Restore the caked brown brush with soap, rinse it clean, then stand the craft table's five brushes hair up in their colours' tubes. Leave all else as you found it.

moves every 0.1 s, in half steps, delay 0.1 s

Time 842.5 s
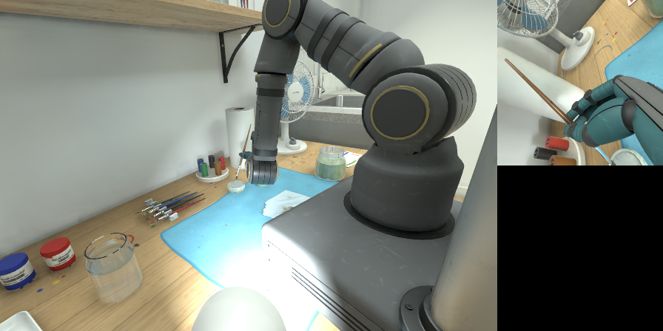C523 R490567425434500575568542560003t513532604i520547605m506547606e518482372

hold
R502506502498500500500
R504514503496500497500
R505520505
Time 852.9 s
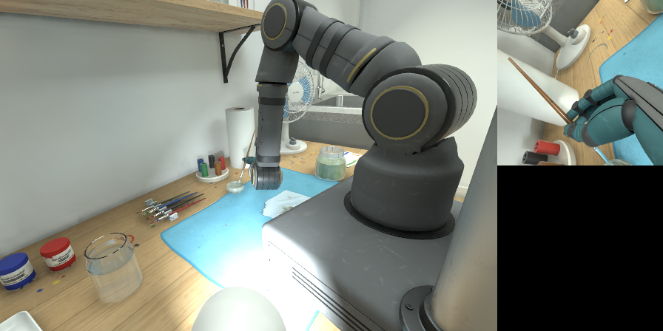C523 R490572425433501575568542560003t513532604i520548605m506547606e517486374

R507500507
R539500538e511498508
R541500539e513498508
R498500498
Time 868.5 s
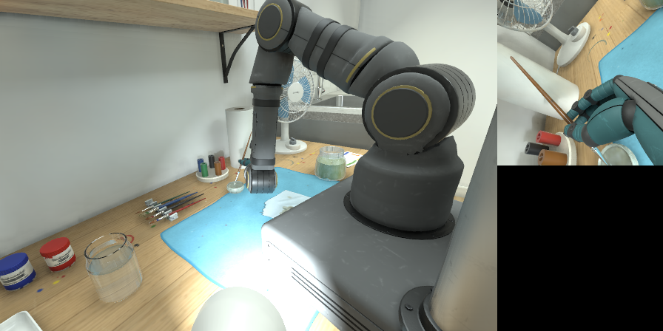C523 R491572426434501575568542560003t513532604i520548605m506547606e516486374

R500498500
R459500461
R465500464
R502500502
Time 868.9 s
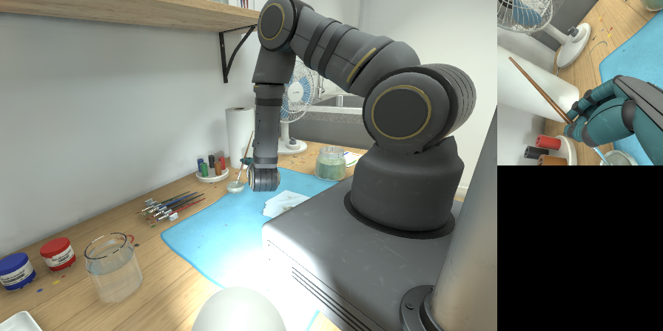C523 R488572424433501575568542560003t513532604i520548605m506547606e515486373

R537500536
R540500541
R500500500
R460498459
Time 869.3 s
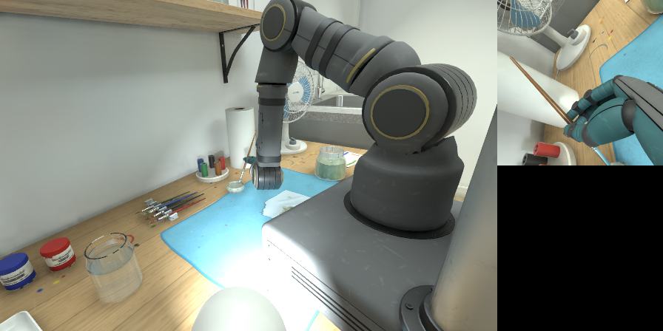C523 R493572429434501575568542560003t513532604i520548605m506547606e517486375

R465500464
R504500503
R537500538
R540500541
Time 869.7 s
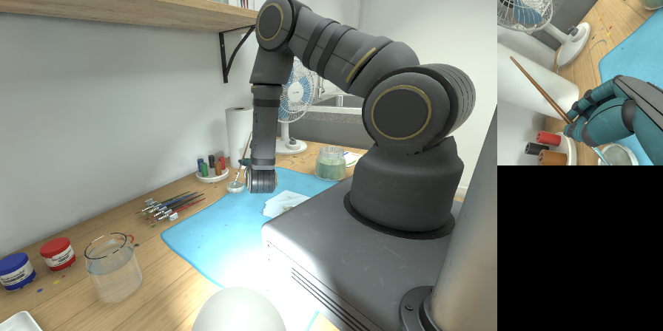C523 R491572426434501575568542560003t513532604i520548605m506547606e517486374

R500498500
R460500459
R465500464
R502500502
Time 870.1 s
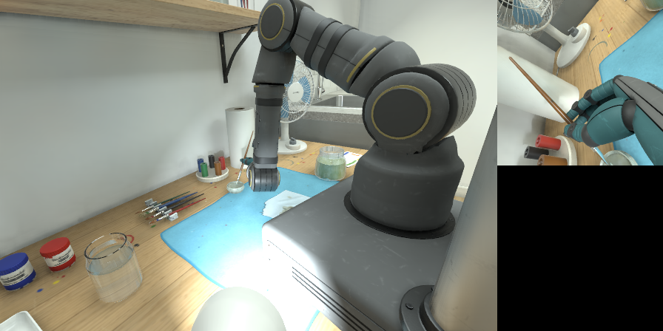C523 R488572424433501575568542560003t513532604i520548605m506547606e515486374

R537498536
R540498541
R500500500
R459500461e473502480
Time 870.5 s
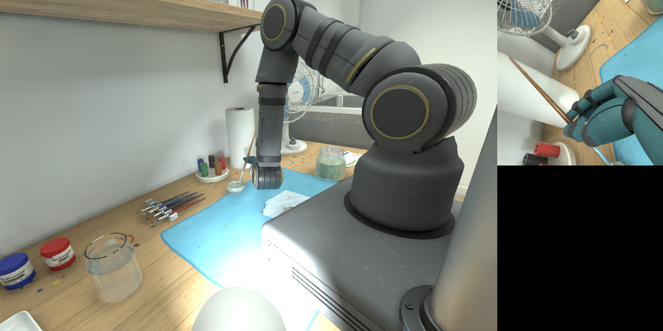C523 R493572429433501575568542560003t513532604i520548605m506547606e518486375

R465500464e476502482
R502500502
R537500536
R540500541
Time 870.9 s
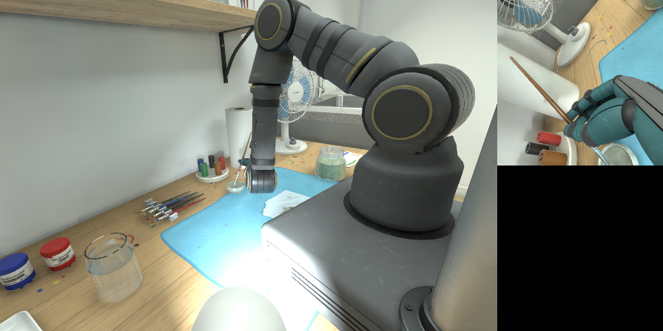C523 R490572425434501575568542560003t513532604i520548605m506547606e515486373

R504498503
R465500464
R469500467
R496500497
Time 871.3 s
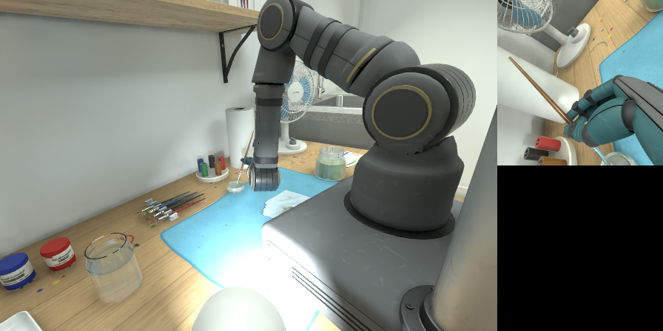C523 R489572424433501575568542560003t513532604i520548605m506547606e515486373

R516500517
hold
hold
hold
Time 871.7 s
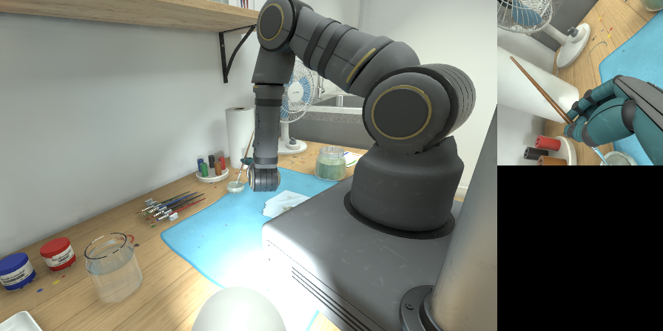C523 R491572426433501575568542560003t513532604i520548605m506547606e516486374

R512498514
R517498519498500498500
R495500495
R465500464
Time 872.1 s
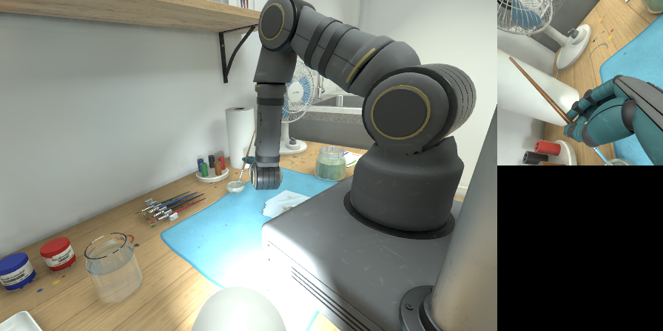C523 R492572428434502575568542560003t513532604i520548605m506547606e517486374

R472500471
R507500507
R539500538
R540500541
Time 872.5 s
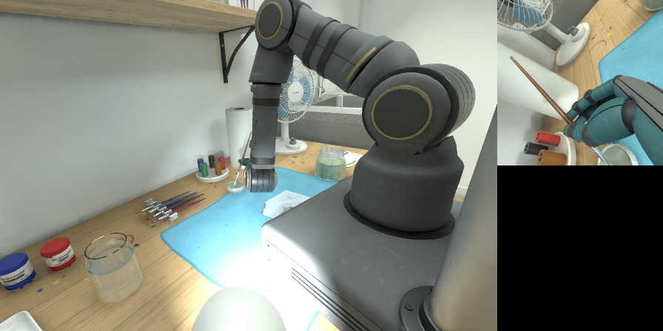C523 R491572426434502575568542560003t513532604i520548605m506547606e516486374

R500500500
R460500459
R465500464
R502500502
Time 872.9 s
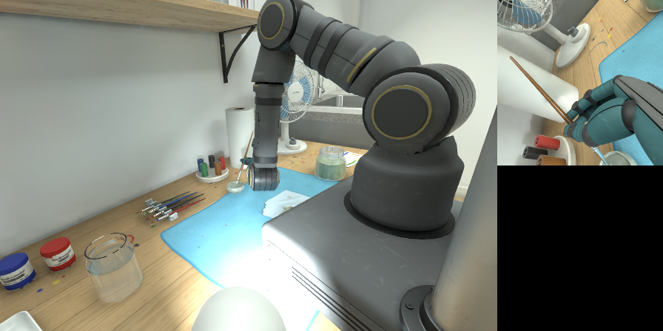C523 R488572424433502575568542560003t513532604i520548605m506547606e515486373

R537498536
R540498541
R500500500
R460500459
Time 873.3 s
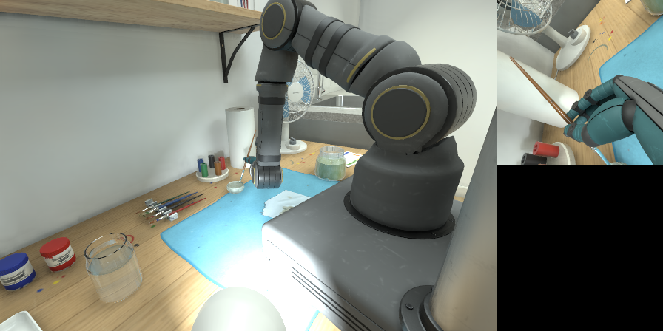C523 R493572429434502575568542560003t513532604i520548605m506547606e517485374

R465500464
R504500503
R537500538
R540500541
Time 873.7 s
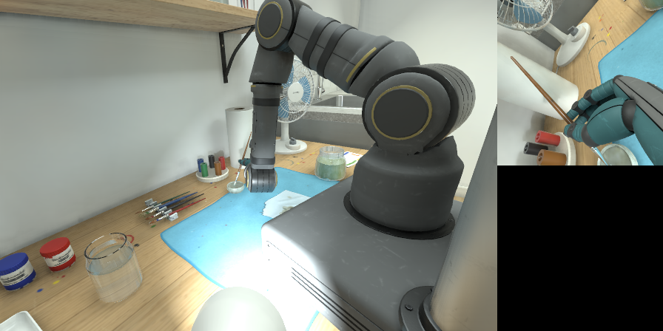C523 R491572426434502575568542560003t513532604i520548605m506547606e516486374

R500498500
R460498459
R465500464
R502500502
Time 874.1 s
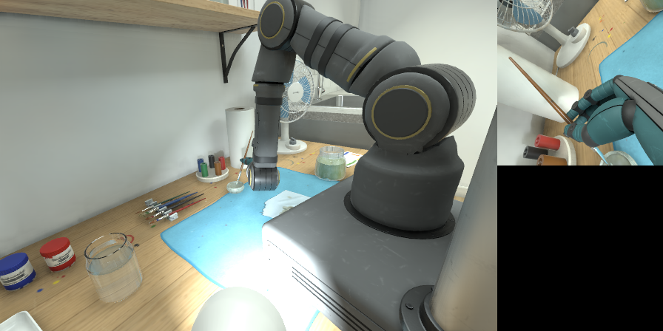C523 R489572424433502575568542560003t513532604i520548605m506547606e516486374

R537500538
R540500541
R500500500
R460500459
